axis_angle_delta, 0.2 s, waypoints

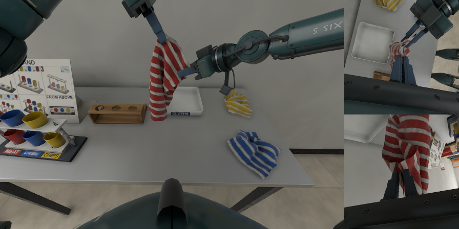R 531 -37 284, 50 70 -50, -81 58 1, 12. L 541 29 387, 5 -48 -88, -100 0 -6, 2. Base. Head 0 43. Camera 112 0 479, 73 0 -68, 0 -100 0

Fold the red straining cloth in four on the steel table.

right position: -0.4 -0.6 0.4; rotation: -0.03 0.80 -0.60 0.1
left position: 0.0 0.0 0.0; rotation: 0.04 0.63 0.78 0.1; gripper: 0.0
